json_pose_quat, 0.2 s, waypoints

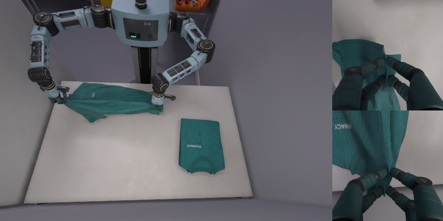R 490 -459 171, 7 0 -100, 100 -1 7, 1, tips 18 -6 131, 19 11 131, -19 2 130, -19 -15 130. L 535 105 213, 7 -1 -100, 99 -16 7, 0, tips 19 4 132, 19 -11 132, -19 -9 133, -19 7 132. Base. Camera 963 75 1056, -43 9 -90, 1 100 9
{"right": {"position": [0.490, -0.459, 0.171], "rotation": [0.024, 0.709, 0.704, 0.026], "gripper": 0.001, "thumb": [0.018, -0.006, 0.131], "index": [0.019, 0.011, 0.131], "middle": [-0.019, 0.002, 0.130], "ring": [-0.019, -0.015, 0.130]}, "left": {"position": [0.535, 0.105, 0.213], "rotation": [0.026, 0.760, 0.649, 0.022], "gripper": 0.000, "thumb": [0.019, 0.004, 0.132], "index": [0.019, -0.011, 0.132], "middle": [-0.019, -0.009, 0.133], "ring": [-0.019, 0.007, 0.132]}, "base": [0.000, 0.000, 0.000]}

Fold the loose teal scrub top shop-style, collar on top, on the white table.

{"right": {"position": [0.499, -0.460, 0.215], "rotation": [0.041, 0.704, 0.707, 0.044], "gripper": 0.000, "thumb": [0.018, 0.021, 0.112], "index": [0.019, -0.029, 0.101], "middle": [-0.019, -0.033, 0.099], "ring": [-0.019, 0.021, 0.105]}, "left": {"position": [0.525, 0.123, 0.268], "rotation": [0.031, 0.733, 0.678, 0.031], "thumb": [0.019, -0.026, 0.110], "index": [0.019, 0.033, 0.098], "middle": [-0.019, 0.035, 0.098], "ring": [-0.019, -0.033, 0.098]}}
